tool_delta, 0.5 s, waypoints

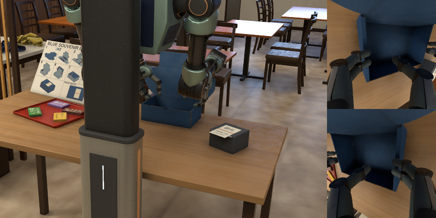R 146 605 1855, -40 89 24, 84 45 -30, 44, tips 0 -32 145, 12 29 146, -12 29 146. L -30 605 1924, 44 89 -9, 82 -44 -37, 44, tips 0 31 145, 12 -30 147, -12 -29 146. Base. Camera 715, 1 33 94, 100 -3 0

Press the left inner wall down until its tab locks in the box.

R497506517500500500502t500500501i500502501m500503502 L497495515500500500499t500500500i500500500m500498501 B500500500
